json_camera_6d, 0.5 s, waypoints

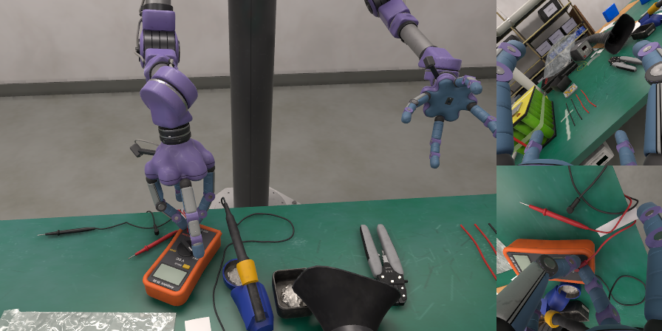R -125 113 917, 8 91 41, 96 -18 23, 2, tips 0 -10 180, 115 0 177, 0 11 179, -115 0 178. L 477 -87 1020, -22 66 -72, -97 -23 8, 195, tips 0 110 179, 110 0 179, 0 -110 179, -110 0 179. Camera 723, 0 -78 -62
{"right": {"position": [-0.125, 0.113, 0.917], "rotation": [-0.281, -0.374, 0.884, 0.957, -0.182, 0.227], "gripper": 0.002, "thumb": [0.000, -0.010, 0.180], "index": [0.115, 0.000, 0.177], "middle": [0.000, 0.011, 0.179], "ring": [-0.115, 0.000, 0.178]}, "left": {"position": [0.477, -0.087, 1.020], "rotation": [0.111, -0.715, -0.691, -0.969, -0.231, 0.083], "gripper": 0.195, "thumb": [0.000, 0.110, 0.179], "index": [0.110, 0.000, 0.179], "middle": [0.000, -0.110, 0.179], "ring": [-0.110, 0.000, 0.179]}}

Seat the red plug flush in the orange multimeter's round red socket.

{"right": {"position": [-0.125, 0.115, 0.916], "rotation": [-0.281, -0.374, 0.884, 0.957, -0.182, 0.226], "gripper": 0.000, "thumb": [0.000, 0.002, 0.172], "index": [0.114, 0.000, 0.178], "middle": [0.001, -0.006, 0.169], "ring": [-0.116, 0.000, 0.177]}, "left": {"position": [0.477, -0.087, 1.020], "rotation": [0.111, -0.714, -0.691, -0.970, -0.230, 0.083], "gripper": 0.195, "thumb": [0.000, 0.110, 0.179], "index": [0.110, 0.000, 0.179], "middle": [0.000, -0.110, 0.179], "ring": [-0.110, 0.000, 0.179]}}
